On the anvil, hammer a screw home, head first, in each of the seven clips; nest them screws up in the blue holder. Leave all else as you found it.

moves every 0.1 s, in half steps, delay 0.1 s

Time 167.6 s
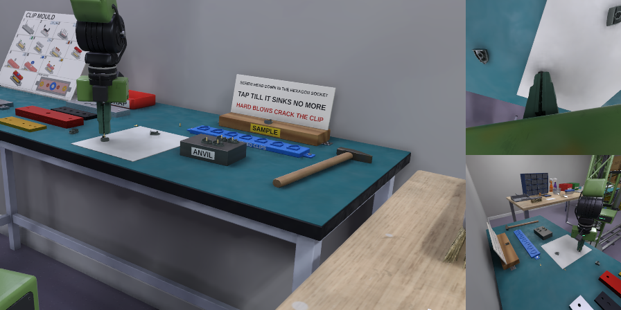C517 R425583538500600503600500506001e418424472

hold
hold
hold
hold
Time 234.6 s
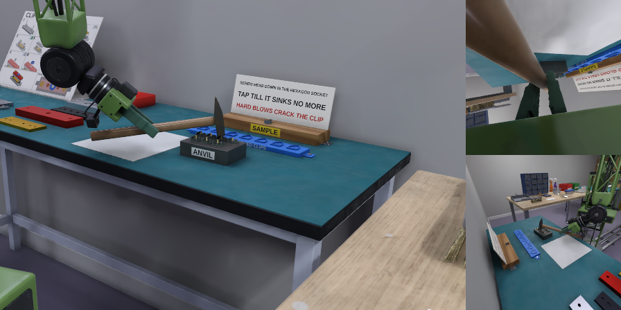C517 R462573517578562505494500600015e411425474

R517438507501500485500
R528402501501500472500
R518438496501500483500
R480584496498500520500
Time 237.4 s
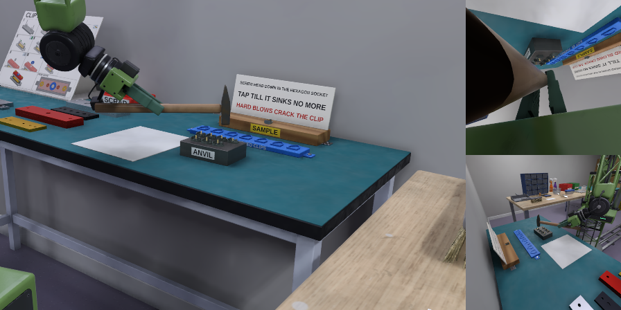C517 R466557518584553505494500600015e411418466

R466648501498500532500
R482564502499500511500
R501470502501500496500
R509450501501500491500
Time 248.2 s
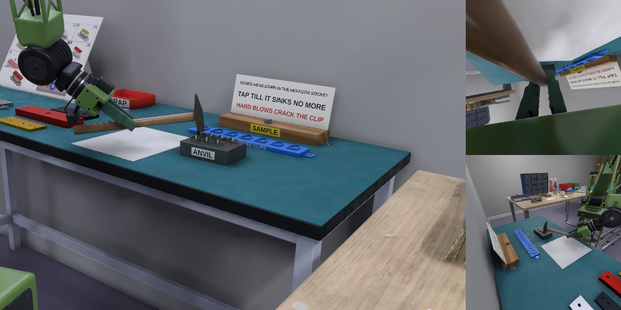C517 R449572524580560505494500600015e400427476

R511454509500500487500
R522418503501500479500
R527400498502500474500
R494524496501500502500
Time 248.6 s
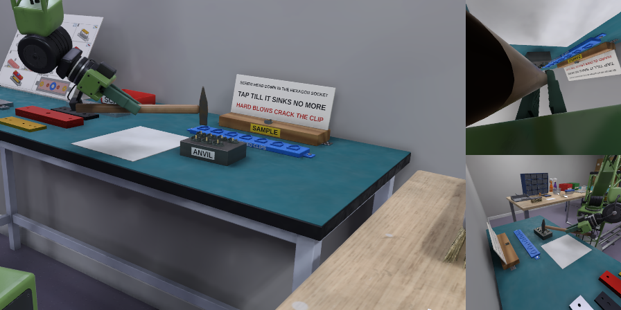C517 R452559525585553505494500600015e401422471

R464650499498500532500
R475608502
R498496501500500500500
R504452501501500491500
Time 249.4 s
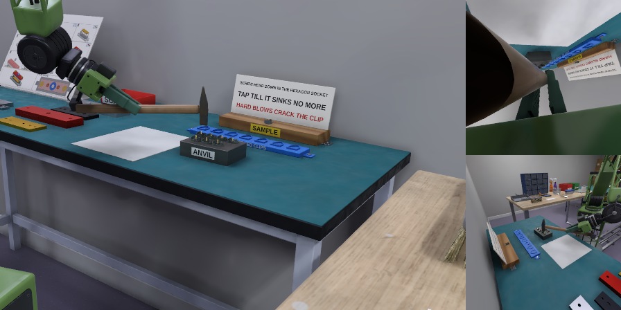C517 R452559525585552505494500600015e401422471

R466646499499500534500
R473608502497500522500
R494500502499500498500
R507454502500500494500
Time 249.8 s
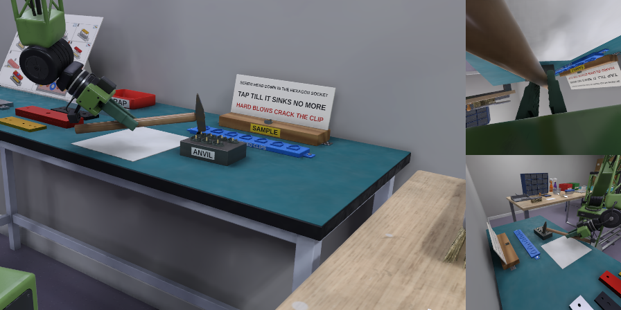C517 R449572525580560504494500600015e401428477

R513452502501500489500
R521418499501500479500
R526402496502500474500
R497520497499500504500
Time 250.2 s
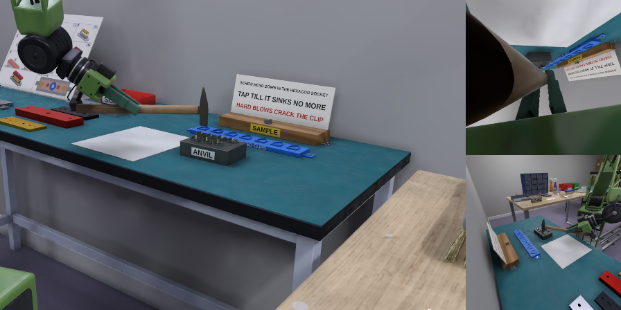C517 R452560525585553505494500600015e401422471

R466648501497500535500
R473608502499500521500
R497496499501500497500
R504452501501500491500
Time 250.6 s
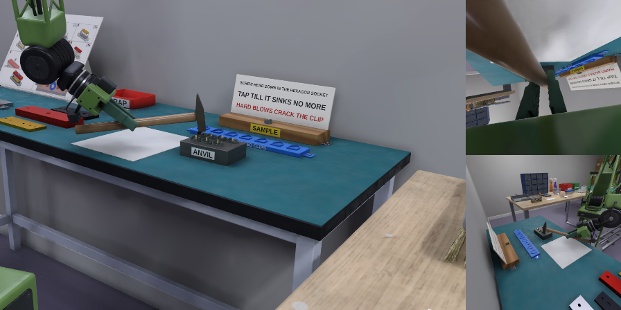C517 R449573525580560504494500600015e401428477

R511452503500500487500
R521418501501500479500
R528400497502500474500
R496522495501500502500
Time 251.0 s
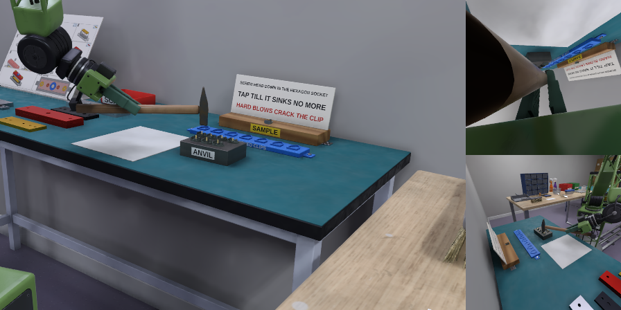C517 R452559525585553505494500600015e401422471

R464650499498500532500
R473608502
R498494501500500500500
R507452502501500491500
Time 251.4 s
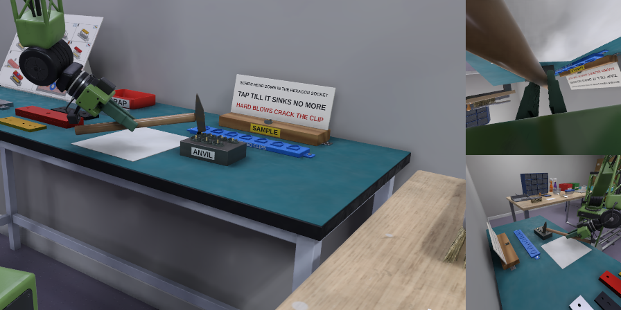C517 R449573525580560505494500600015e401428477

R511452503500500487500
R521420501501500477500
R527400498502500474500
R495520497499500504500
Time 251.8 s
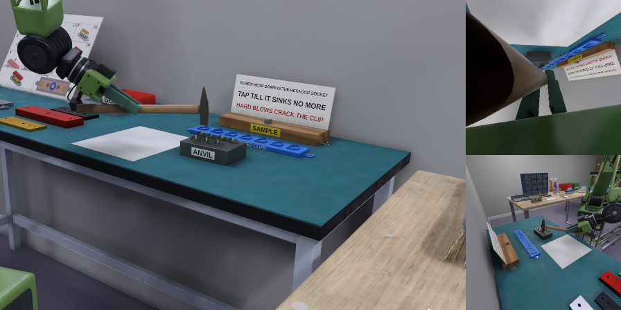C517 R452559525585552505494500600015e401422471

R465646497499500534500
R475608502
R496498501499500498500
R505450503501500491500
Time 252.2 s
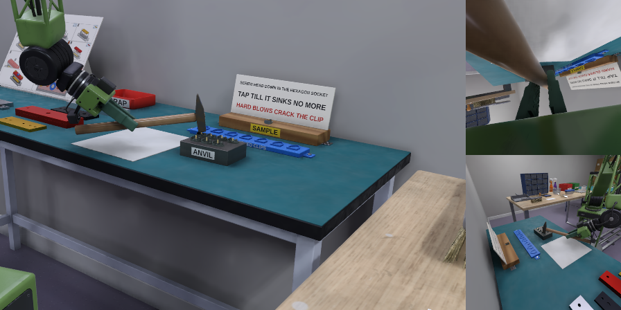C517 R449573525580560504494500600015e401428477

R511452503500500487500
R523418499501500479500
R527402498502500474500
R495520497501500504500
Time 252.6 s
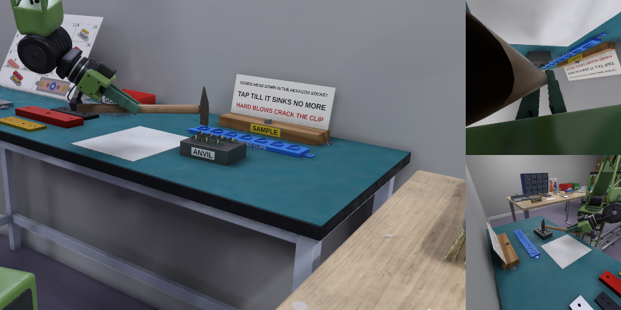C517 R452559525585552505494500600015e401422471

R466646499499500534500
R473610502497500522500
R496498501499500498500
R507452502501500491500
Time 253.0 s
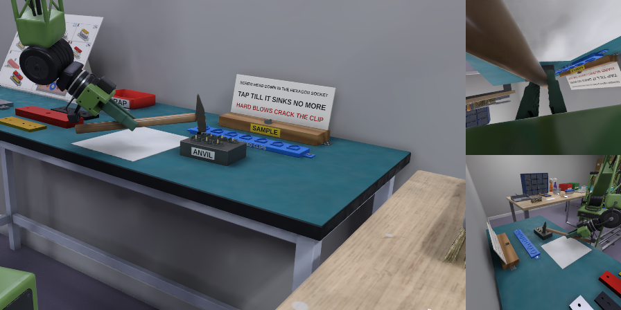C517 R449573525580560504494500600015e401428477

R513450500502500487500
R521418501501500479500
R527402498502500474500
R497520497499500504500
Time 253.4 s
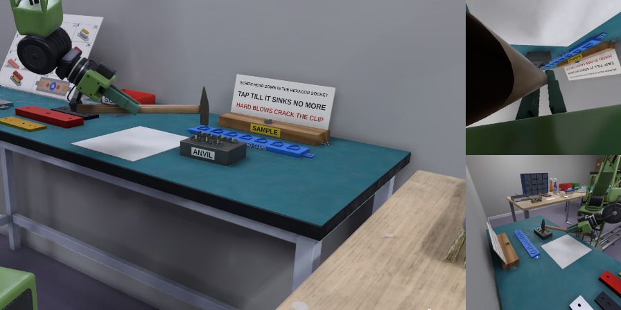C517 R452559525585552505494500600015e401422471

R464648499496500533500
R473608502
R496498501501500497500
R508450499504500492500
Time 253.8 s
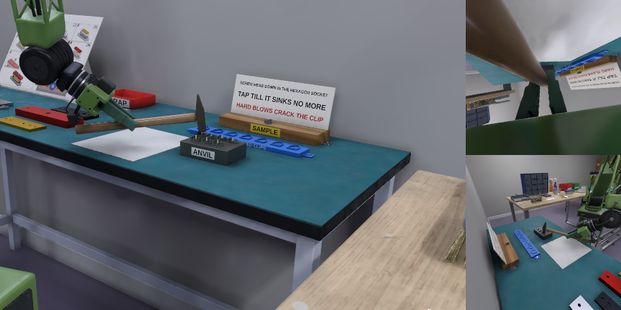C517 R449573525580560504494501600015e401428477

R516450492501500489500
R553418443501500479500
R583386399502500468500
R562420421501500477500
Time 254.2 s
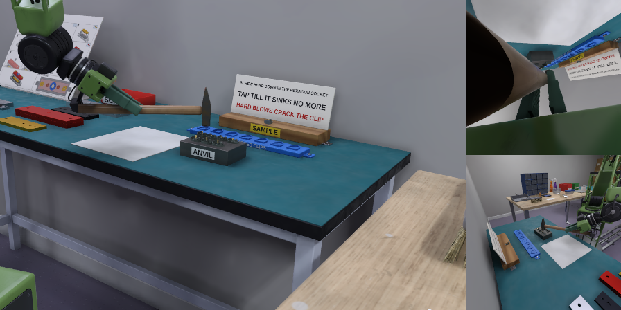C517 R455559520585552505494500600015e402420469

R520474472
hold
hold
R486602482499500523500
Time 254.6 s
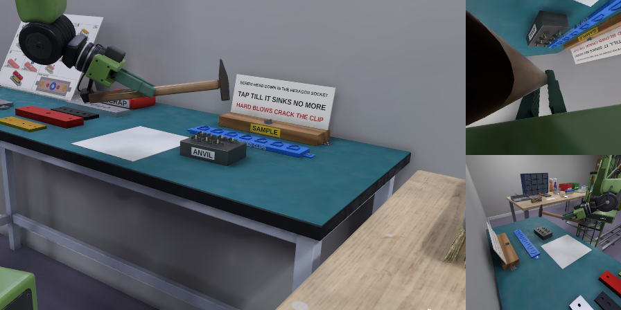C517 R463549510589544505494500600015e406414462

R474686466497500543500
R484618482
R494496502500502500500
R502450506502500493500
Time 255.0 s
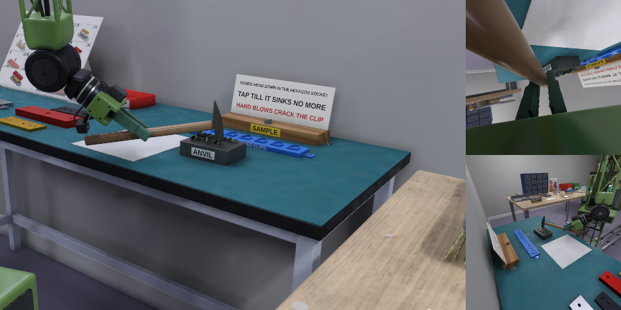C517 R460573506580560505494500600015e408423472

R507454508500500487500
R520420504501500477500
R527402498502500474500
R498520494499500504500
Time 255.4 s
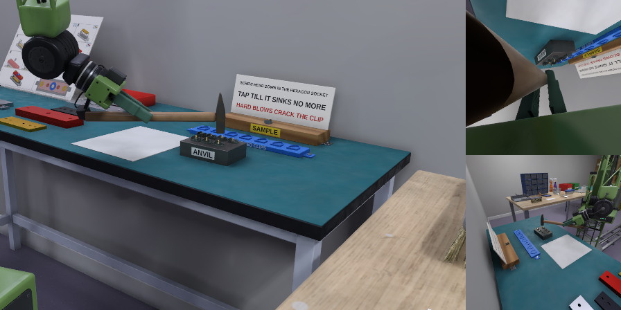C517 R461560508585552505494500600015e407417466

R466646499499500534500
R474608504
R496496499499500498500
R504452501501500491500
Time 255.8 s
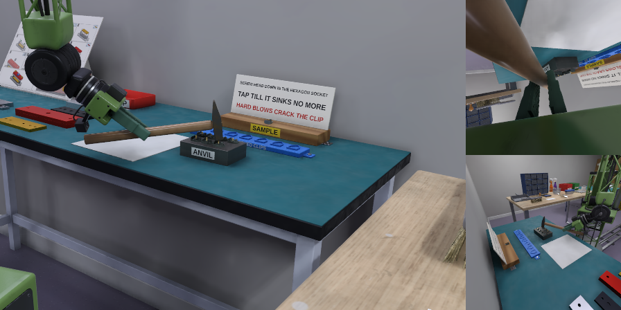C517 R459573507580560505494500600015e408423472

R511452503500500487500
R523416499501500479500
R527402498502500474500
R495524497501500502500
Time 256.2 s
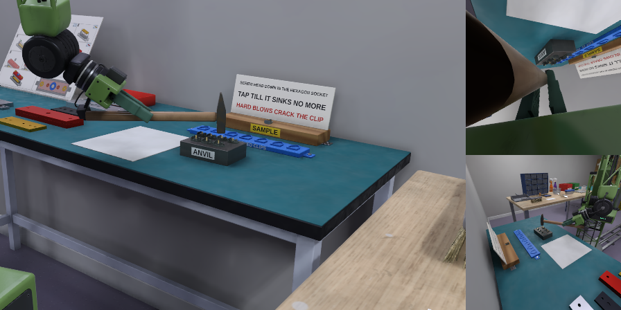C517 R462559507585552505494500600015e407417465

R466648499498500532500
R474608504
R498494501500500500500
R506452500501500491500
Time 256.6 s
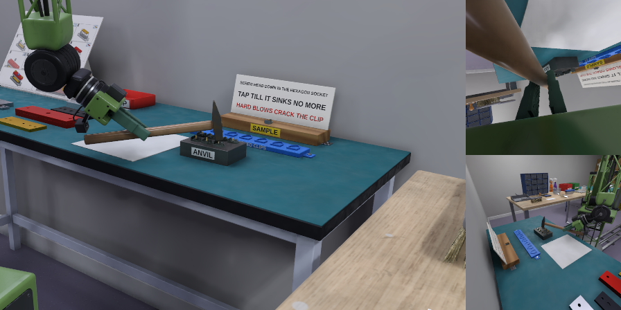C517 R459573507580560504494500600015e408423472

R511452503500500487500
R521418501501500479500
R527402498502500474500
R495520497499500504500
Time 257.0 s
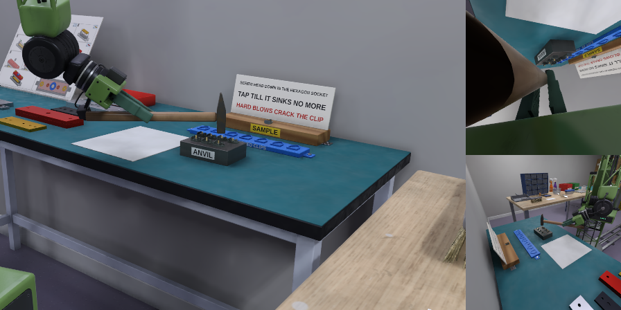C517 R462559507585552505494500600015e407417465

R466646499499500534500
R475610502499500521500
R496500501499500498500
R504452501501500491500
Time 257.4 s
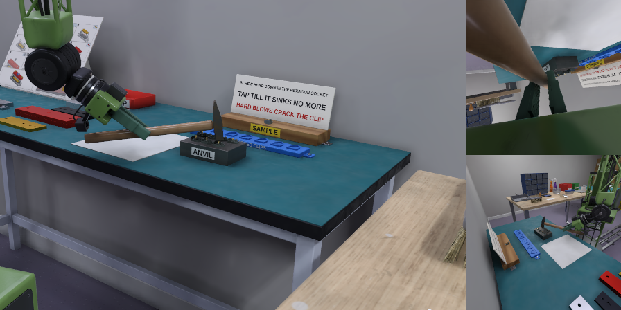C517 R459573507580560505494500600015e408423472

R511448501501500489500
R521418499501500479500
R528402495502500474500
R496524499499500503500
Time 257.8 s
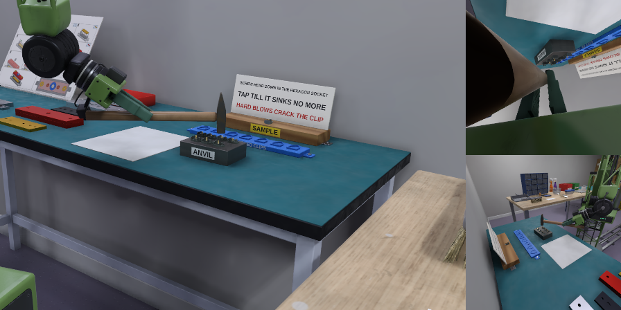C517 R462559507585552505494499600015e407417465

R466648499498500532500
R473608502
R498494501500500500500
R506452500501500491500
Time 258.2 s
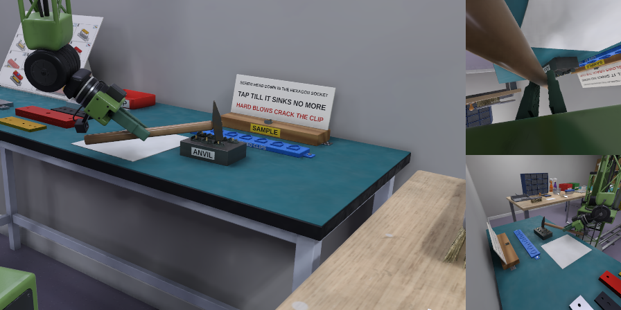C517 R459573507580560504494500600015e408423472

R511454503500500487500
R521416501501500479500
R528400495502500474500
R497522497499500504500
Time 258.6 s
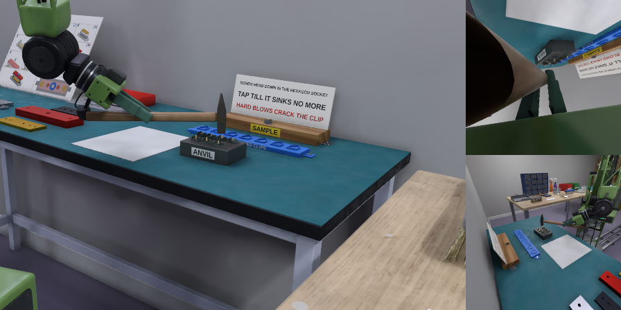C517 R462559507585552505494500600015e407417465

R464648499499500534500
R473610502499500521500
R496496501499500498500
R507452502500500494500
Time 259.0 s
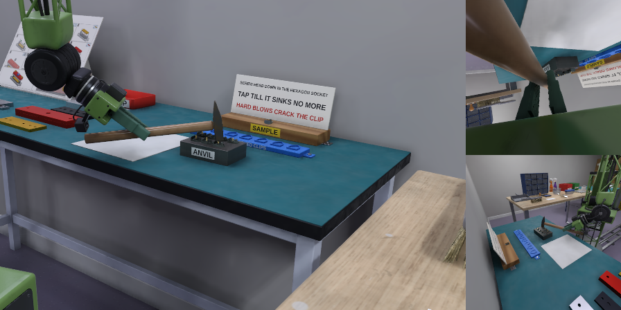C517 R459573507580560505494500600015e408423472

R511452501501500489500
R521418501501500479500
R527402498502500474500
R497520497499500504500
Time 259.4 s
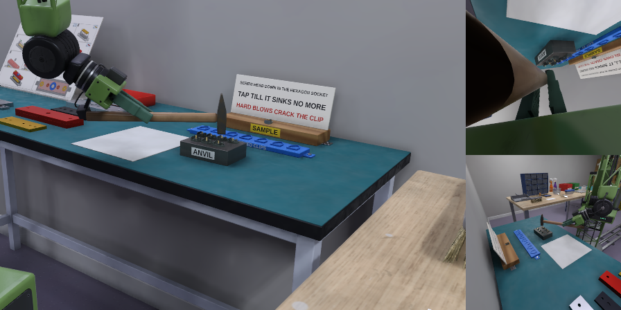C517 R462559508585553505494500600015e407417465

R466646499499500534500
R473608502499500521500
R496498501499500498500
R506454500501500491500
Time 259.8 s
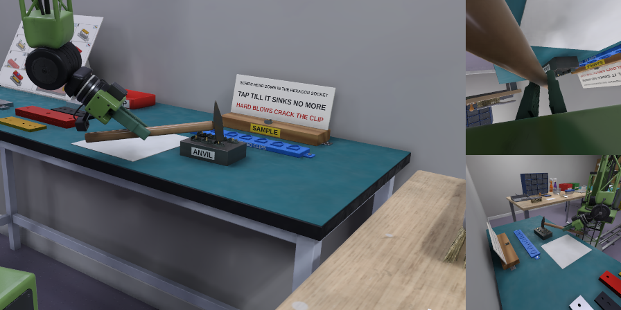C517 R459572507580560504495500600015e408423472

R513452500500500487500
R521420501501500477500
R527400498502500474500
R495520497501500504500
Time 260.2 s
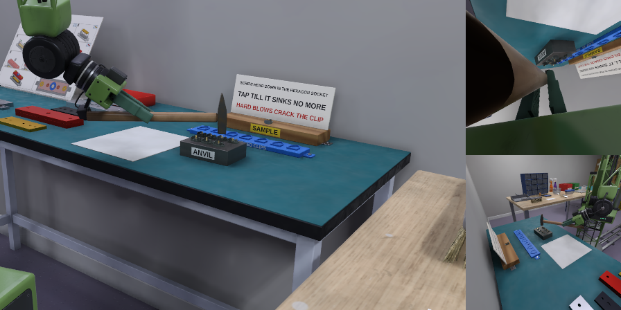C517 R462559507585552505495500600015e407417465

R466644499499500534500
R474610504497500522500
R496496499499500498500
R504452501501500491500
